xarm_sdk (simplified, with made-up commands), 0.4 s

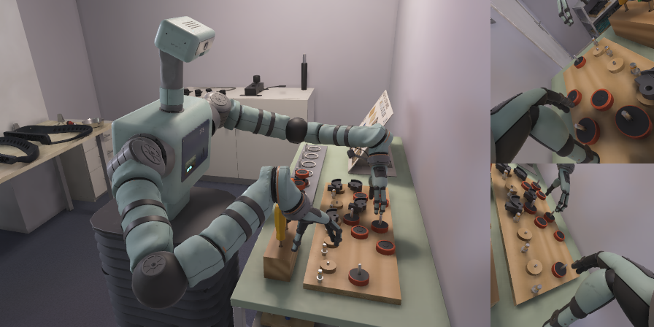R 471 -172 151, 0 0 -100, 87 50 0, 81, tips 13 -10 103, 20 89 104, 5 90 105. L 615 147 96, -2 0 -100, -23 97 1, 74, tips 12 4 105, 20 -83 106, 5 -83 105. Base. Camera 540 -873 661, -28 87 -40, 96 29 -5
right.set_servo_cartesian([470.6, -171.8, 150.6, -180.0, -0.1, 119.8])
right.set_gripper_position(850)
right.move_thumb(12.7, -10.4, 103.3)
right.move_index(20.0, 88.9, 104.3)
right.move_middle(5.3, 89.6, 105.3)
left.set_servo_cartesian([614.6, 147.0, 96.0, 179.7, -1.3, -166.6])
left.set_gripper_position(785)
left.move_thumb(12.4, 4.2, 104.6)
left.move_index(19.8, -82.7, 105.6)
left.move_middle(5.4, -82.8, 105.5)
base.move(0.0, 0.0, 0.0)

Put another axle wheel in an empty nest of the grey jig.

right.set_servo_cartesian([470.6, -172.3, 150.5, -180.0, -0.1, 119.9])
right.move_thumb(12.6, -10.3, 103.3)
right.move_index(19.9, 88.8, 104.3)
left.set_servo_cartesian([635.6, 127.7, 85.3, 179.8, -0.2, -165.1])
left.set_gripper_position(787)
left.move_thumb(12.5, 4.1, 104.6)
left.move_index(19.8, -82.6, 105.6)
left.move_middle(5.4, -83.0, 105.5)
base.move(-0.2, 0.1, 0.0)
